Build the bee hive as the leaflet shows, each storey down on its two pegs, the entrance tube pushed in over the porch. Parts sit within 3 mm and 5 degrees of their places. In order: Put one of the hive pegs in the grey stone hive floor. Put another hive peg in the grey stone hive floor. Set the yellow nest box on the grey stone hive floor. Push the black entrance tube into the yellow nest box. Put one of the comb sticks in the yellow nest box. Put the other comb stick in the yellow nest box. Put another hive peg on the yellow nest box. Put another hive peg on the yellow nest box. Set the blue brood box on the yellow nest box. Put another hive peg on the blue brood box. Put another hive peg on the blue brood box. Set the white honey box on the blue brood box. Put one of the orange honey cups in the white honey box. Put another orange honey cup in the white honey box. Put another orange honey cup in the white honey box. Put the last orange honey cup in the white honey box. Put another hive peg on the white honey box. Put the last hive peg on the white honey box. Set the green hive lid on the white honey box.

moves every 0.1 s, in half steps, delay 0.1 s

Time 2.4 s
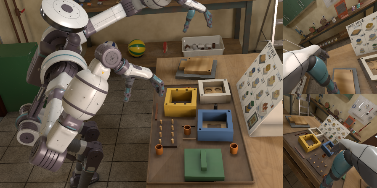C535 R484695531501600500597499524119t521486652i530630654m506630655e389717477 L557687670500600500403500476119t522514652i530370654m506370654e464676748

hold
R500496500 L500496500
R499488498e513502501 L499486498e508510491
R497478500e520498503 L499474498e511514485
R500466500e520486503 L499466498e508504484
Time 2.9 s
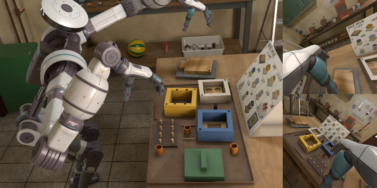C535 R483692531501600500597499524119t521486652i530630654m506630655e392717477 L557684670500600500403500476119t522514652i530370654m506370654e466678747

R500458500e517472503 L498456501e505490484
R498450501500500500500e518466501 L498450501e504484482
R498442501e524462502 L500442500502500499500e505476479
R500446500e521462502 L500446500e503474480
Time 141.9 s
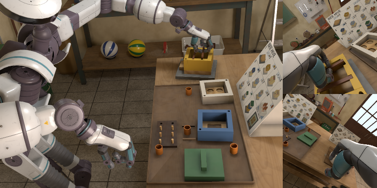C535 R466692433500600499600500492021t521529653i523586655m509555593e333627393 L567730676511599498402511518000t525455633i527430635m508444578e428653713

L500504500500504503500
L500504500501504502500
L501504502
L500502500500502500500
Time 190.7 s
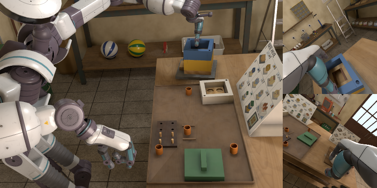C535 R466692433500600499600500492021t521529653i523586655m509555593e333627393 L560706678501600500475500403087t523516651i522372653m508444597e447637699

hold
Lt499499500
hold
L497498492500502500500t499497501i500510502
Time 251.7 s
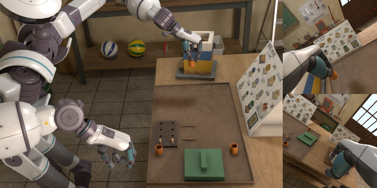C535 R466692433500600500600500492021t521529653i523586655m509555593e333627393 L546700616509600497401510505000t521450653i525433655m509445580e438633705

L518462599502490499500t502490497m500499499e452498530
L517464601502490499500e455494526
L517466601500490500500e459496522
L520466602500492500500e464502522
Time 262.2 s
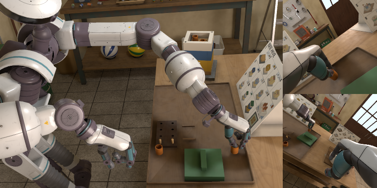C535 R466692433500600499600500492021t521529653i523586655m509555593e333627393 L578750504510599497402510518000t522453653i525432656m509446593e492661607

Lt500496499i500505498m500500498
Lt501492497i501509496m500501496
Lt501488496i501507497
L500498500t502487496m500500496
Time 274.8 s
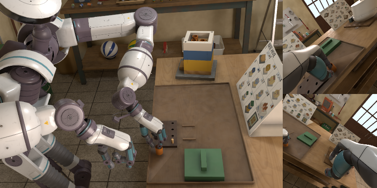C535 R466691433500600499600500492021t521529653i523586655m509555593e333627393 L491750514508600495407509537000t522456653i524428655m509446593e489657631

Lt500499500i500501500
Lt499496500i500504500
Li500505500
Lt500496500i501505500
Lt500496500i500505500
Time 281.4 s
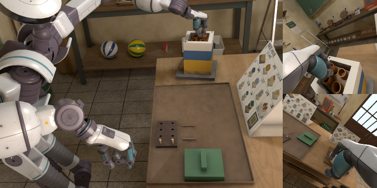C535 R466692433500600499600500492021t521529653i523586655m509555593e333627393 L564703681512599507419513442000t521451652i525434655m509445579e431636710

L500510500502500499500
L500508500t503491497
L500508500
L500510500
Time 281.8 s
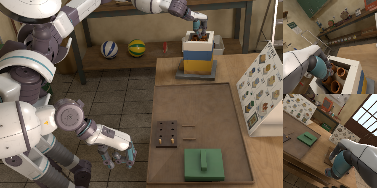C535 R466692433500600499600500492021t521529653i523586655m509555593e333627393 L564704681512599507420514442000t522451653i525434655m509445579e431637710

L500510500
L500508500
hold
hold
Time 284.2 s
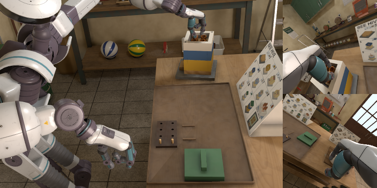C535 R466692433500600499600500492021t521529653i523586655m509555593e333627393 L556692656512599506413514453009t521463653i523421655m509446592e431631709

L467510400500520503500e516492488
L467514400500524503500e518494487
L468516402499526506500e521498487
L468520402499528506500e524498485
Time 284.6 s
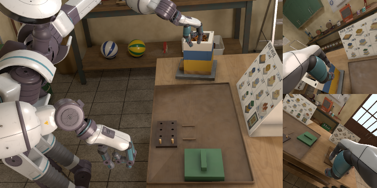C535 R466692433500600499600500492021t521529653i523586655m509555593e333627393 L548695635511599505406512468009t521463653i523421655m509446592e435630706

L469522401500528503500e522496486
L469524404500530503500e526496481
L469526404499532506500
L469526404499534506500
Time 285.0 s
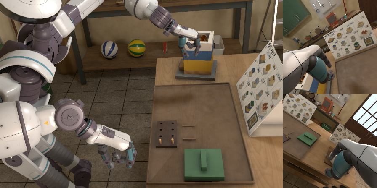C535 R466692433500600499600500492021t521529653i523586655m509555593e333627393 L541700613509600503401510491009t521463653i523421655m509446592e441629702

L469530404498536504500e531504478
L470528405498536504500e533502474
L470528405499536506500e536502471
L470530405498534504500e538502467
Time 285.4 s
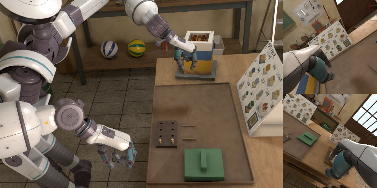C535 R466691433500600499600500492021t521529653i523586655m509555593e333627393 L534706592507600501402506517009t521463653i523421655m509446592e449629696

L470534405498532504500
L472532404500532503500
L470534405500530503500e547508453
L470534405500528503500e548506450
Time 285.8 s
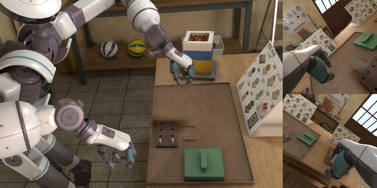C535 R466692433500600499600500492021t521529653i523586655m509555593e333627393 L527714571504600501408504540009t521463653i523421655m509446592e459631686

L470534405498526504500e549510445
L470536405498524504500
L471534407500522503500
L470538405500518503500e548522437
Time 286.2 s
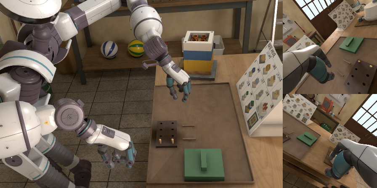C535 R466692433500600499600500492021t521529653i523586655m509555593e333627393 L520721550502600500417501556009t521463653i523421655m509446592e470634673

L471536407498516501500e546520431
L471540407498516501500e544524428
L472542411498514501500e541530428
L474540425500510500500e534532438
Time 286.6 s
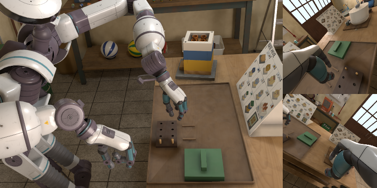C535 R466691433500600499600500492021t521529653i523586655m509555593e333627393 L514730530500600500425500566009t521463653i523421655m509446592e480639657

L481542444500508500500e525534452
L490536470497506500500e513528473
L496532491
L498520501
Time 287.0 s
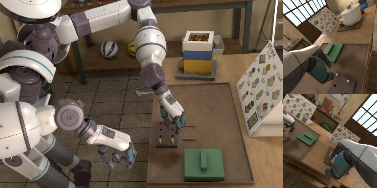C535 R466692433500600499600500492021t521529653i523586655m509555593e333627393 L511738522500600500427500569009t521463653i523421655m509446592e484645650

hold
L501500502500500500500
L500502500
hold
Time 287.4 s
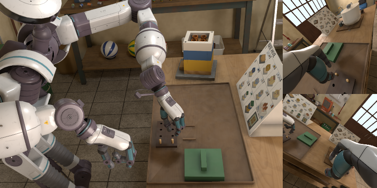C535 R466692433500600499600500492021t521529653i523586655m509555593e333627393 L511739522500600500427501569009t521463653i523421655m509446592e484646650

hold
hold
L497518502
L494538502501500502500
L496550501
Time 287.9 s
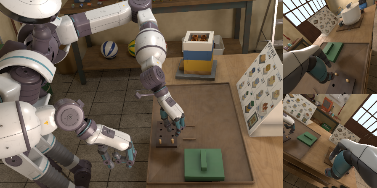C535 R466692433500600499600500492021t521529653i523586655m509555593e333627393 L511742522500600500427500569009t521463653i523421655m509446592e484649650

L500546500e504528492
L498536501
L498522501
hold
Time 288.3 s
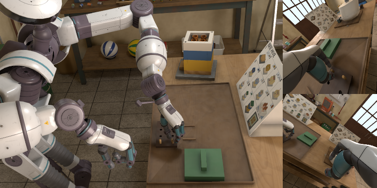C535 R466692433500600499600500492021t521529653i523586655m509555593e333627393 L511751523499600500427499569009t521463653i523421655m509446592e484654649

L500504500
hold
Lt500496500i500504500
Lt500494500i500505500
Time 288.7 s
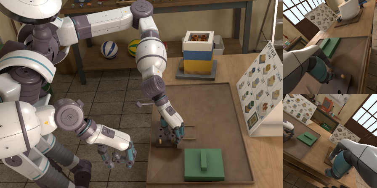C535 R466692433500600499600500492021t521529653i523586655m509555593e333627393 L511751523500600500427500569009t521463653i523421655m509446592e484654649

Li500506500
Lt500495500i501506500
Lt500496500i501506500
Lt500496500i501506500
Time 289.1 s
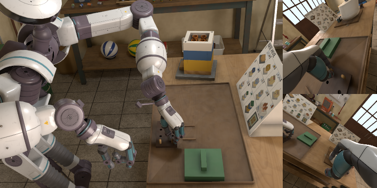C535 R466692433500600499600500492021t521529653i523586655m509555593e333627393 L511751523500600500427500569000t521457653i524428655m509446592e484654649

Lt500499499i500502499
Lt501495498i501505498m500500499
Lt501491497i501509497m500500496
Lt501489497i502510497
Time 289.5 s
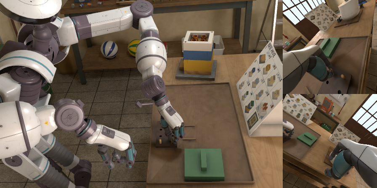C535 R466692433500600499600500492021t521529653i523586655m509555593e333627393 L511751523500600500427500569000t522456653i524430655m509446591e484654649

Lm500500496
Li502511496m500500496
Lm500500496
Lm500500496
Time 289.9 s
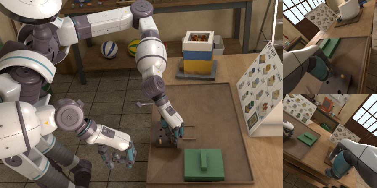C535 R466692433500600499600500492021t521529653i523586655m509555593e333627393 L511751523500600500427500569000t521455653i525431655m509446586e484654649

hold
L500490500m500500496
L500472500
L504458512
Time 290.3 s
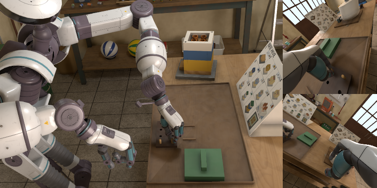C535 R466692433500600499600500492021t521529653i523586655m509555593e333627393 L511749523500600500427500569000t521455653i525431655m509446581e484653649

L512454533500498500500i501510497m500499498e485458531
L523452555500494500500e477454547
L531450576500494500500e467452564
L535454588501494502500
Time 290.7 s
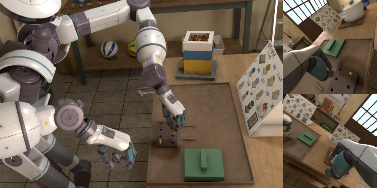C535 R466692433500600500600500492021t521529653i523586655m509555593e333627393 L515738534500600500425500567000t521455653i524430655m509445579e479644659

L537452592501492502500
L539454590500492500500e456462565
L538454589500492500500e453464564
L538454589501490502500e452468560
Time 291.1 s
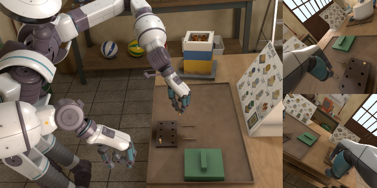C535 R466692433500600500600500492021t521529653i523586655m509555593e333627393 L523728554500600500422500562000t521455653i524430655m509445579e469636675

L539454590501488502500e451468555
L539456593500488500500e452474550
L537458592500486500500e452482550
L537458592500484500500e455484543
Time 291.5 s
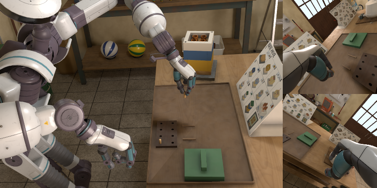C535 R466692433500600500600500492021t521529653i523586655m509555593e333627393 L532719574500600499416500554000t521455653i524430655m509445579e458631687

L540456592503484500500e455480540
L539458593503484500500e457484536
L537460592500484500500e457490536
L539458590500482500500e461492531
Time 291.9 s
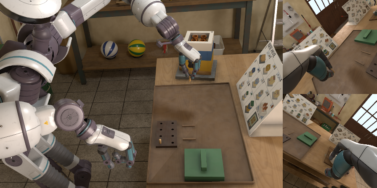C535 R466692433500600500600500492021t521529653i523586655m509555593e333627393 L540709594500600499410500544000t521455653i524430655m509445579e448627696

L539460593503482500500e466496528
L539458593502482499500e467492522
L539464593500482500500e468496524
L540462592500484500500e475494516
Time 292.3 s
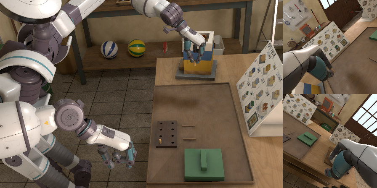C535 R466692433500600500600500492021t521529653i523586655m509555593e333627393 L549700615500600499405500531000t521455653i524430655m509445579e441627701

L541464594502484499500t503490497m500499499
L540468595503484500500
L540464595502484499500e481496511
L540468595502486499500e488494507
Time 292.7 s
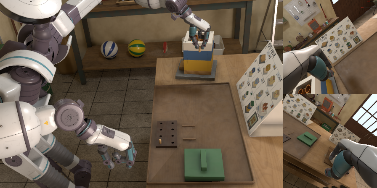C535 R466692433500600499600500492021t521529653i523586655m509555593e333627393 L558692635500600500402500519000t522455653i524430655m509444579e436626704

L540470595500486500500e494500505
L540472595500488500500e497500502
L539476598502490499500e497500502
L541480599502490499500e503506500
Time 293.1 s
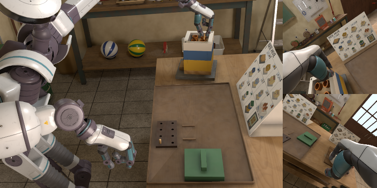C535 R466692433500600499600500492021t521529653i523586655m509555593e333627393 L566686656500600499401500511000t522455653i524430655m509444579e435626705

L543482600502490499500e508508497
L541492599502492499500e514510495
L541498599502492499500e517510493
L539510590502492499500e520510490
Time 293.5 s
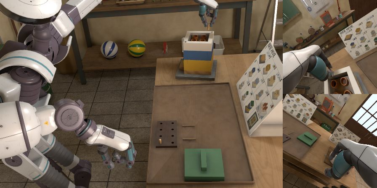C535 R466691433500600499600500492021t521529653i523586655m509555593e333627393 L576683678500600499400500504000t522455653i524430655m509444579e437628704

L532536574
L521544549502496499500
L509540523
L501528504
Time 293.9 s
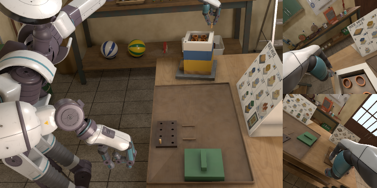C535 R466692433500600499600500492021t521529653i523586655m509555593e333627393 L581692690500600499400500501000t522455653i524430655m509444579e441633703

L499512498
hold
hold
hold
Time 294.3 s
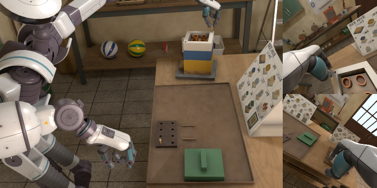C535 R466692433500600499600500492021t521529653i523586655m509555593e333627393 L580693690500600500400500501000t522455653i524430655m509444579e441633703

Lt501490497
hold
hold
hold
L500502500
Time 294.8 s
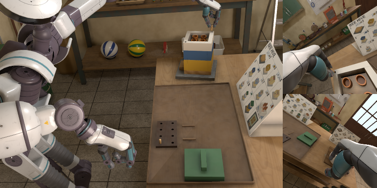C535 R466692433500600499600500492021t521529653i523586655m509555593e333627393 L580693690500600500400500501000t522455653i524430655m509444579e441633703

L498504501500500497500
L498504501499500496500
L498504501498500497500
L500504500498500497500
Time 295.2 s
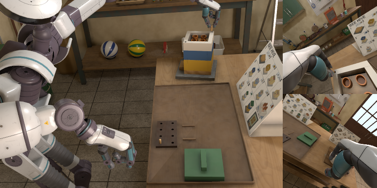C535 R466692433500600499600500492021t521529653i523586655m509555593e333627393 L580694690503600499400503501000t522455653i524430655m509444579e439634704

L500504500499500496500
L500504500499500496500
L500504500499500496500
L500504500499500496500
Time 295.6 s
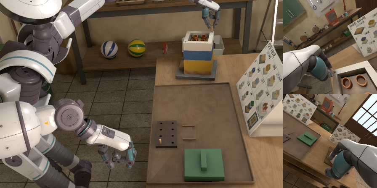C535 R466692433500600499600500492021t521529653i523586655m509555593e333627393 L581695690506600499400506501000t522455653i524430655m509444579e438635705

L498504501498500497500
L498506501
L501508502499500498500
L501510502
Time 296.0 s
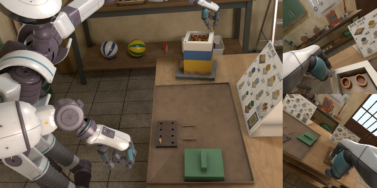C535 R466692433500600499600500492021t521529653i523586655m509555593e333627393 L581696690507600498400507501000t522455653i524430655m509444579e437636706

L500510500e502496499
L500510500
L500510500
L498514501
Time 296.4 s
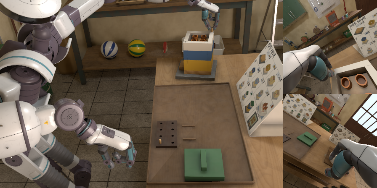C535 R466692433500600499600500492021t521529653i523586655m509555593e333627393 L581698690507600498400508501000t522455653i524430655m509444579e437636706

L500510500
hold
hold
hold
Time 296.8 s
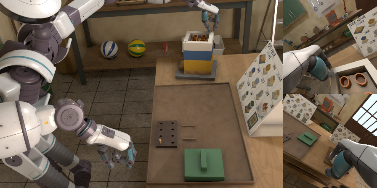C535 R466692433500600499600500492021t521529653i523586655m509555593e333627393 L581699690508600498400508501000t522455653i524430655m509444579e437637706

Lt501493498i502509497
Lt500498499i500503499
Lt500501500i500499500
hold
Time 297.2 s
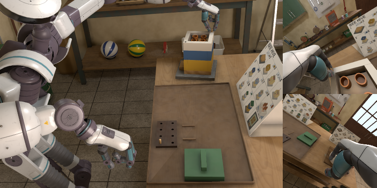C535 R466692433500600499600500492021t521529653i523586655m509555593e333627393 L581699690508600498400508501000t522455653i524429655m509444579e437637706

Lt500501500
Lt500502500i500500499
Lt500505500i499498499
Lt500508500i499493499m500502503
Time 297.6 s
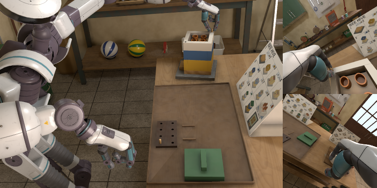C535 R466692433500600499600500492021t521529653i523586655m509555593e333627393 L581699690508600498400508501000t522456652i524427655m509444579e437637706

Lt500509501i499493500m500501504
Lt500509501i500496500m500501510
L500500500t500508501m500499506
L500482500t499507501i500501500m500500504
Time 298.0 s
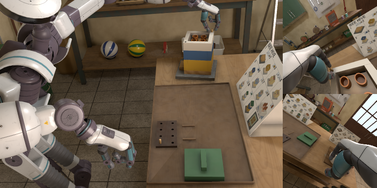C535 R466692433500600499600500492021t521529653i523586655m509555593e333627393 L580699690507600498400507501009t522463652i524421655m509445587e437637706

L499462498t499507501i499499500m500500503
L493450488t500500501m500500503
L484454472500502500500t500496500i500499500
L473466443500506500500m499500503e479478508
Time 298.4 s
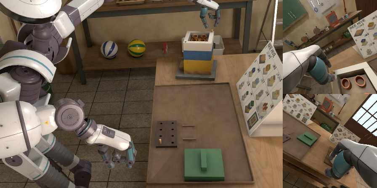C535 R466691433500600499600500492021t521529653i523586655m509555593e333627393 L579691687508600498400508501014t521467654i523421655m509445590e435634707

L461482417500506500500e478476511
L455496404501508502500t500498500m500500502e477484509
L451506402501508502500m500500501e482492509
L452512404500508503500m500500501e489496505
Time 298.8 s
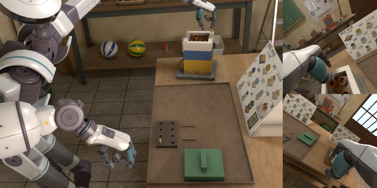C535 R466692433500600500600500492021t521529653i523586655m509555593e333627393 L569689668508600498401508507010t521464653i523421655m509445592e431630709

L451520402500510503500e492496503
L452520401498512501500e494494502
L453520403498514501500
L453522403500514503500
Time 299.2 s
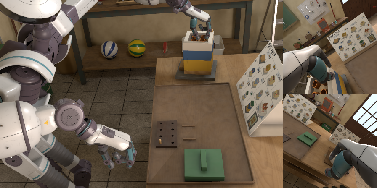C535 R466691433500600499600500492021t521529653i523586655m509555593e333627393 L559693646507600498401507515010t521463653i523421655m508446593e429629709

L453526403500516503500e511496492
L453524403500516503500
L452526404500516503500
L452526404501518502500
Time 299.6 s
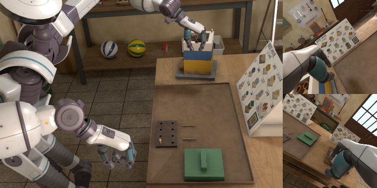C535 R466691433500600499600500492021t521529653i523586655m509555593e333627393 L548698625505600498404506526010t521463653i523421655m508446593e432629707

L452530404501520502500e527496483
L455528404500520503500e529490479
L453528405500518503500
L450534405501520504500
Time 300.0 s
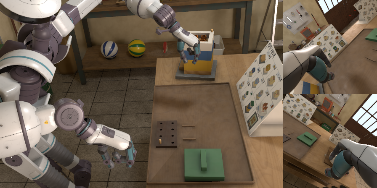C535 R466692433500600499600500492021t521529653i523586655m509555593e333627393 L537705604504600499408504540010t521463653i523421655m508446593e439628703

L453528405500520503500e539500472
L455530404501518502500e546498464
L455532404501518502500e547502463
L453532405500518503500e548506460
